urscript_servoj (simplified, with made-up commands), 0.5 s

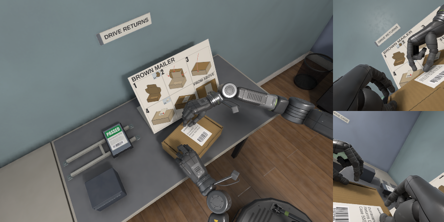R joints 76 23 -51 62 111 -47 -45, 681 -17 914, 16 61 -77, 45 65 61, 6, tips 15 31 124, 15 61 125, 6 43 74, -10 40 66, -22 39 60. L joints 55 39 -53 115 -8 -47 64, 619 96 910, 74 -23 -64, -61 18 -77, 14, tips 15 -34 123, 24 -63 126, 7 -63 125, -10 -40 66, -21 -39 59. Torso joints 180. Base. Camera 435 330 1644, 41 -39 -82, -77 -64 -8
right: servoj([1.3272, 0.3958, -0.8850, 1.0875, 1.9303, -0.8197, -0.7792])
right: rq_move(238)
right: set_thumb([0.015, 0.031, 0.124])
right: set_index([0.015, 0.061, 0.125])
right: set_middle([0.006, 0.043, 0.074])
right: set_ring([-0.010, 0.040, 0.066])
right: set_little([-0.022, 0.039, 0.060])
left: servoj([0.9637, 0.6835, -0.9284, 2.0042, -0.1448, -0.8186, 1.1175])
left: rq_move(217)
left: set_thumb([0.015, -0.034, 0.123])
left: set_index([0.024, -0.063, 0.126])
left: set_middle([0.007, -0.063, 0.125])
left: set_ring([-0.010, -0.040, 0.066])
left: set_little([-0.021, -0.039, 0.059])
set_torso([0.180])
set_base([0.000, 0.000, 0.0000])

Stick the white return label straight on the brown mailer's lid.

right: servoj([1.3177, 0.4069, -0.8866, 1.1011, 1.9186, -0.7987, -0.7641])
right: rq_move(227)
right: set_thumb([0.013, 0.027, 0.126])
right: set_index([0.016, 0.062, 0.126])
right: set_little([-0.021, 0.039, 0.060])
left: servoj([0.9577, 0.6750, -0.9301, 1.9919, -0.1553, -0.8144, 1.1190])
left: rq_move(191)
left: set_thumb([0.015, -0.024, 0.125])
left: set_index([0.024, -0.064, 0.126])
left: set_ring([-0.010, -0.041, 0.065])
set_base([0.000, 0.000, -0.0003])
